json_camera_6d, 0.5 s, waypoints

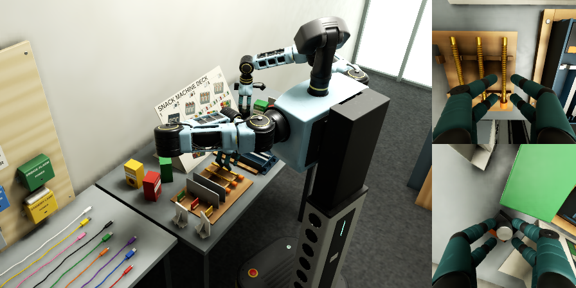R 136 -178 1963, -1 78 63, -11 62 -77, 24, tips 19 -20 131, 19 20 131, -19 21 131, -19 -20 131. L 49 78 1630, -1 78 63, 60 -50 63, 20, tips 19 18 131, 19 -18 131, -19 -18 131, -19 18 131. Base. Camera 1948, 1 -78 -63
{"right": {"position": [0.136, -0.178, 1.963], "rotation": [0.994, 0.073, -0.081, -0.109, 0.623, -0.774], "gripper": 0.024, "thumb": [0.019, -0.020, 0.131], "index": [0.019, 0.020, 0.131], "middle": [-0.019, 0.021, 0.131], "ring": [-0.019, -0.020, 0.131]}, "left": {"position": [0.049, 0.078, 1.630], "rotation": [-0.803, -0.379, 0.459, 0.595, -0.499, 0.630], "gripper": 0.020, "thumb": [0.019, 0.018, 0.131], "index": [0.019, -0.018, 0.131], "middle": [-0.019, -0.018, 0.131], "ring": [-0.019, 0.018, 0.131]}, "base": [0.000, 0.000, 0.000]}

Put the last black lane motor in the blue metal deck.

{"right": {"position": [0.136, -0.170, 1.969], "rotation": [0.994, 0.073, -0.080, -0.108, 0.624, -0.774], "gripper": 0.006, "thumb": [0.019, -0.010, 0.131], "index": [0.019, 0.011, 0.131], "middle": [-0.019, 0.014, 0.131], "ring": [-0.019, -0.012, 0.131]}, "left": {"position": [0.049, 0.078, 1.630], "rotation": [-0.804, -0.379, 0.459, 0.595, -0.499, 0.630], "gripper": 0.020, "thumb": [0.019, 0.018, 0.131], "index": [0.019, -0.018, 0.131], "middle": [-0.019, -0.018, 0.131], "ring": [-0.019, 0.018, 0.131]}, "base": [0.000, 0.000, 0.000]}
